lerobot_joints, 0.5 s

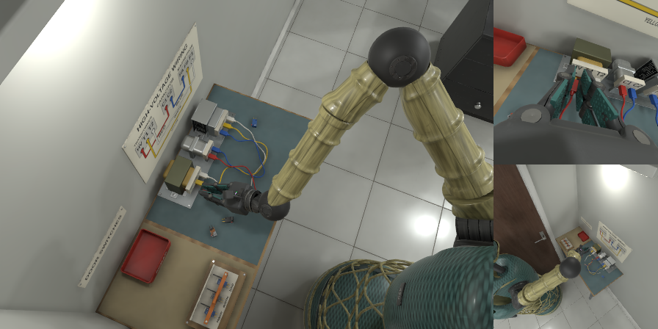R joints 133 17 29 123 29 54 138, 792 -95 98, 86 -1 -51, -1 -100 0, 13. Torso joints 583. Camera 594 211 1229, 10 -36 -93, -94 -35 3
{"j1.pos": 132.9, "j2.pos": 16.6, "j3.pos": 28.6, "j4.pos": 123.0, "j5.pos": 29.4, "j6.pos": 54.1, "j7.pos": 138.3, "grip.pos": 11, "t1.pos": 582.6}

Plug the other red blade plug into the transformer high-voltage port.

{"j1.pos": 130.2, "j2.pos": 15.7, "j3.pos": 28.2, "j4.pos": 120.6, "j5.pos": 28.2, "j6.pos": 54.8, "j7.pos": 139.4, "grip.pos": 0, "t1.pos": 582.7}
